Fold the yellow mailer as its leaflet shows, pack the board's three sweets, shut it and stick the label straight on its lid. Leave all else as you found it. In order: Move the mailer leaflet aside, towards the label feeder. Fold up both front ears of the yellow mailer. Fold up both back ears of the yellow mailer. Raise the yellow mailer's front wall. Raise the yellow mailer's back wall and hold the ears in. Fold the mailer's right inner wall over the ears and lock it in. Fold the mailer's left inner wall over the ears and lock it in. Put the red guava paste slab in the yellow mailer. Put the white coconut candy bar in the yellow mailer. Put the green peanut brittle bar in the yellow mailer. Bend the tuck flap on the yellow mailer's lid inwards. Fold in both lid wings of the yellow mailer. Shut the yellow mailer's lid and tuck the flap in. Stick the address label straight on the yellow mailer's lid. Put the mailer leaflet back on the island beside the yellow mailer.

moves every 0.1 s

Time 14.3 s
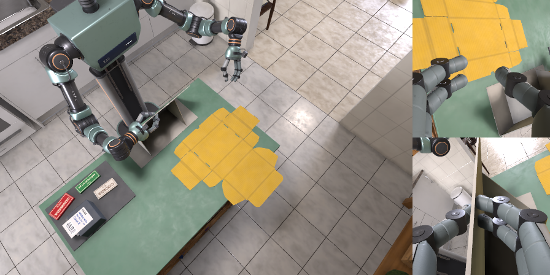C566 R440751390547533582565551443000t500487645i512501644m488501644e355765387 L528746441490569428421450463030t500524646i512477647m488477647e484748528

hold
hold
R494496496505506505500
R494488496510505510500
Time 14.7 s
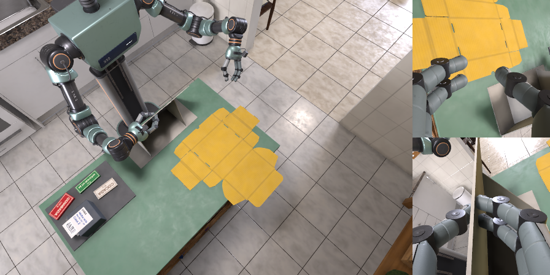C566 R439750389546532583561556444000t500487645i512501644m488502644e354764386 L529746441490568428421450463030t500524646i512477647m488477647e484748529

R496472497512505511500
R497459497511505510500t500529482m500480488
R499451500507504506500m500477486
R500450500
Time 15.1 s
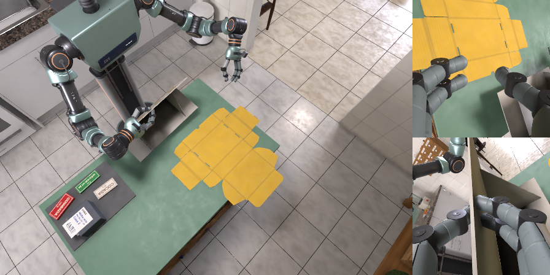C566 R438734388546527585552569450000t500488644i512500643m488504645e357760381 L528746441490569428421450463030t500524646i512477647m488477647e484748529

R504463492501504501500
R508477482500508500500
R511487476500510500500
R512489474500511500500
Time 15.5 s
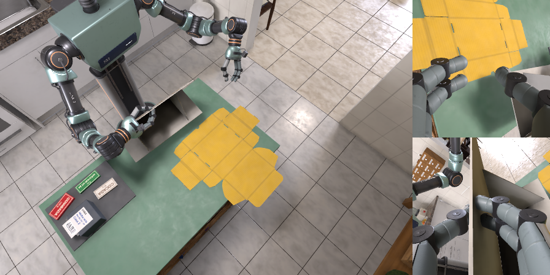C566 R443725381554527579546569445000t500488644i512500643m488504645e359755375 L528746441490569428421450463030t500524646i512477647m488477647e484748529

R516493467501513500500
R518496458501517500500
R518498453500519500500
R516499452500519500500
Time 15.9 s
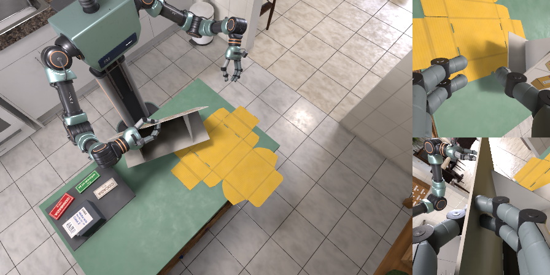C566 R450724363571527565532569435000t500488644i512500643m488503644e358751370 L528746441490569428421450463030t500524646i512477647m488477647e484748529

R514499451500519500500i500484491
R511499451500520500500
R508499453500520500500
R505498452501520500500
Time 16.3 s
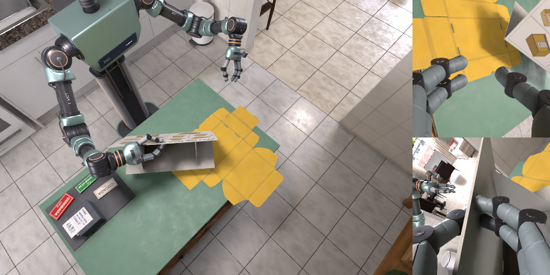C566 R456724342586527543514569429000t500488644i512500643m488503644e356747366 L528746441490569428421450463030t500524646i512477647m488477647e484748529

R503498452501519500500
R501499450500519500500
R498499451500519500500
R496498452500519499500
